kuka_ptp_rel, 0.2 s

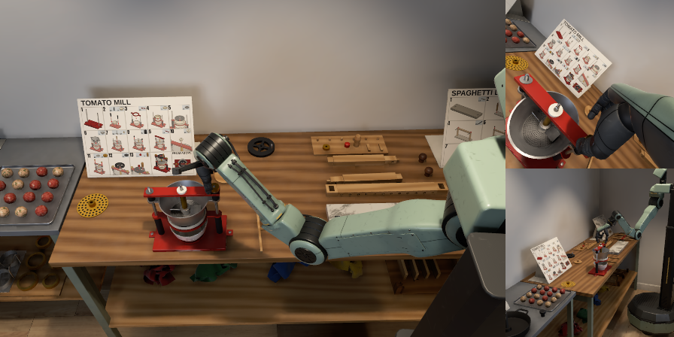R joints -69 42 92 -29 -107 36, 397 590 1046, 0 0 -100, 95 30 0, 29, tips 21 22 149, 20 88 150, 8 52 89, -13 49 79. Torso joints 623. Base. Camera -422 375 1948, 70 7 -72, 8 -100 -2

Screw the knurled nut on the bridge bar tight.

PTP_REL {A1 1.29, A2 0.89, A3 -1.85, A4 0.81, A5 1.32, A6 -0.34}
GRIP(13.2)
